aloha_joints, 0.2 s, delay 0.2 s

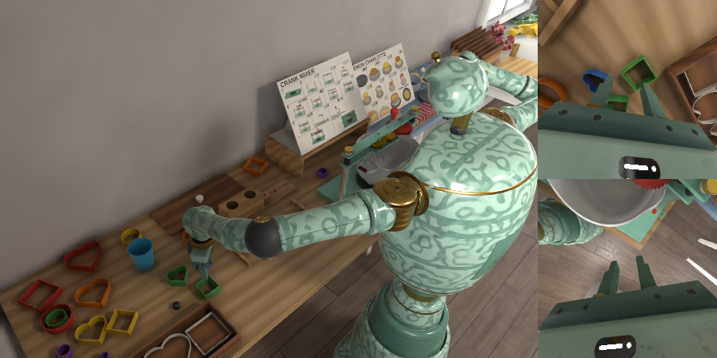R joints 109 103 -84 136 -126 133 -60, 256 -419 1118, -1 2 -100, 70 -71 -1, 31. L joints 96 70 -120 75 -102 73 -157, 438 547 899, -1 1 -100, -65 76 1, 48. Torso joints 373. Base. Camera -290 939 1943, 57 -51 -65, -66 -75 0
[1.683, 1.229, -2.101, 1.314, -1.788, 1.277, -2.736, 0.44, 1.900, 1.803, -1.473, 2.365, -2.207, 2.317, -1.043, 0.28, 0.373, 0.000, 0.000, 0.000]

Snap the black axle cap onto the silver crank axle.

[1.686, 1.229, -2.101, 1.319, -1.793, 1.279, -2.731, 0.44, 1.899, 1.805, -1.474, 2.363, -2.207, 2.315, -1.047, 0.28, 0.373, 0.000, 0.079, -0.003]
